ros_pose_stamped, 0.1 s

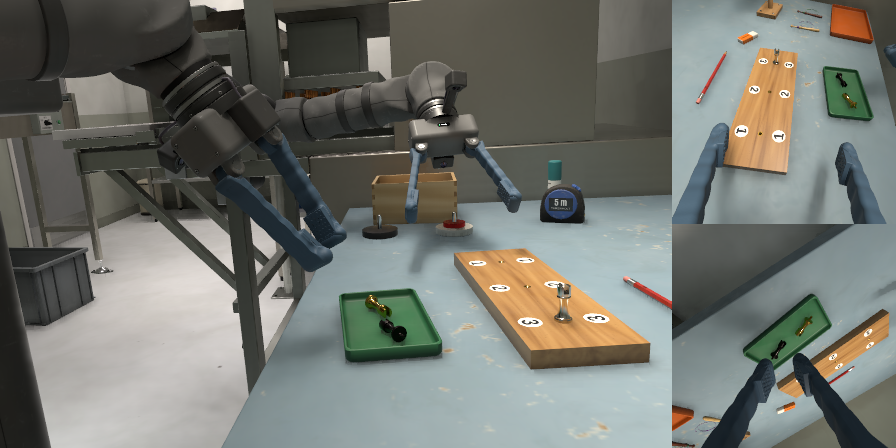R 575 2 880, 50 24 -83, 2 96 29, 22. L 673 263 866, 31 -72 -63, -93 -37 -4, 124. Camera 778 -446 1009, -37 90 -22, 93 37 -7
right_pose: {position: {x: 0.5750, y: 0.0017, z: 0.8797}, orientation: {x: 0.048, y: 0.956, z: 0.138, w: 0.255}}
right_gripper: {position: 0.0224}
left_pose: {position: {x: 0.6729, y: 0.2627, z: 0.8658}, orientation: {x: 0.741, y: -0.515, z: 0.366, w: 0.229}}
left_gripper: {position: 0.1240}

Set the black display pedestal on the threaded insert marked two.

right_pose: {position: {x: 0.6068, y: 0.0071, z: 0.8639}, orientation: {x: 0.175, y: 0.946, z: 0.029, w: 0.270}}
left_pose: {position: {x: 0.7095, y: 0.2647, z: 0.8358}, orientation: {x: 0.763, y: -0.521, z: 0.316, w: 0.216}}
